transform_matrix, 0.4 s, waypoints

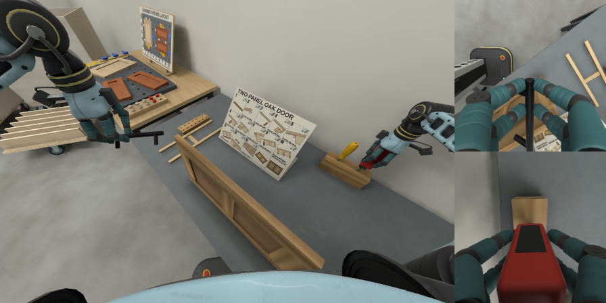R 431 -639 163, 1 2 -100, -67 74 1, 39, tips 18 -27 131, 19 28 131, -19 28 131, -19 -28 131. L 433 240 386, 0 0 -100, 100 2 0, 5, tips 19 10 130, 19 -11 130, -19 -11 130, -19 10 130. Base. Camera 129 -9 664, 62 -6 -78, -10 -99 0
right matrix: -0.744 -0.669 0.008 0.431 -0.668 0.744 0.016 -0.639 -0.017 0.007 -1.000 0.163; gripper: 0.039; thumb: 0.018 -0.027 0.131; index: 0.019 0.028 0.131; middle: -0.019 0.028 0.131; ring: -0.019 -0.028 0.131
left matrix: -0.017 1.000 0.001 0.433 1.000 0.017 0.001 0.240 0.001 0.001 -1.000 0.386; gripper: 0.005; thumb: 0.019 0.010 0.130; index: 0.019 -0.011 0.130; middle: -0.019 -0.011 0.130; ring: -0.019 0.010 0.130
base: 0.000 0.000 0.000

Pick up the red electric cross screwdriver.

right matrix: -0.744 -0.668 0.008 0.431 -0.668 0.744 0.016 -0.639 -0.017 0.007 -1.000 0.163; gripper: 0.020; thumb: 0.019 0.003 0.118; index: 0.019 -0.016 0.108; middle: -0.019 -0.016 0.108; ring: -0.019 0.017 0.108
left matrix: -0.017 1.000 0.001 0.433 1.000 0.017 0.000 0.240 0.000 0.001 -1.000 0.387; gripper: 0.001; thumb: 0.019 -0.013 0.118; index: 0.019 0.027 0.100; middle: -0.019 0.028 0.100; ring: -0.019 -0.026 0.103
